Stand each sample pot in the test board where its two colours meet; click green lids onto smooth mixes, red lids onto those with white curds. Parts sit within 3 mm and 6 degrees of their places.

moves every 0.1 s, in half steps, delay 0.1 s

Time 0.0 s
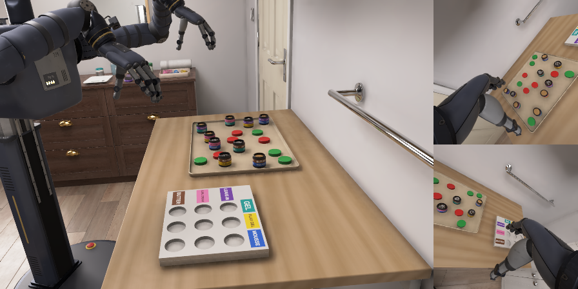C522 R448549464500600500596500471096t515488623i521606624m504606625r487607622l472604602e384523404 L480533561500600500404500530096t515512623i521394624m504394625r487393622l472396602e437524636

hold
B501500504
B502500513
B504500527
L501500504 B507500540
R503500505 B509500552
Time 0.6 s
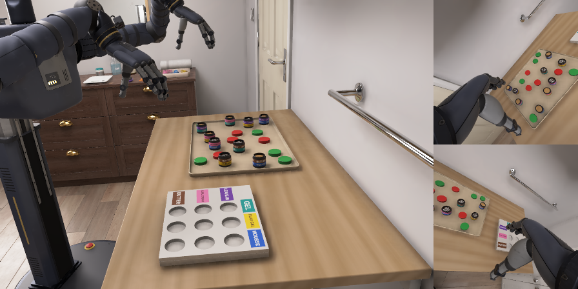C522 R456549473500600500598500479096t515488623i521606624m504606625r487607622l472604602e395523407 L479533573500600500402500521096t515512623i521394624m504394625r487393622l472396602e431524642

R503500505 L501502504 B510501561
B511501568
B512501572
B512501575
R500500502 B512501575
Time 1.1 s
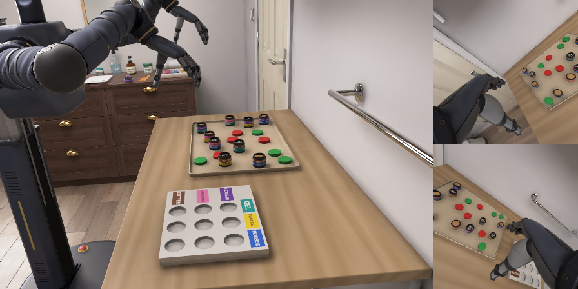C522 R473549501500600500600500503096t515488623i521606624m504606625r487607622l472604602e432523424 L471533604500600500400500497096t515512623i521394624m504394625r487393622l472396602e406524661

L500500502 B512501573
B512501567
B510501560
B508501550
R499498496 L499498496 B507500540
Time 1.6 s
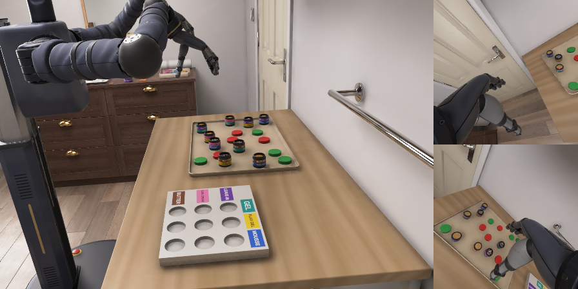C522 R483549533500600500596500527096t515488623i521606624m504606625r487607622l472604602e462523448 L456533632500600500404500473096t515512623i521394624m504394625r487393622l472396602e379524672

B505500527
R501500496 B502500514
L503500497
R499500496
hold
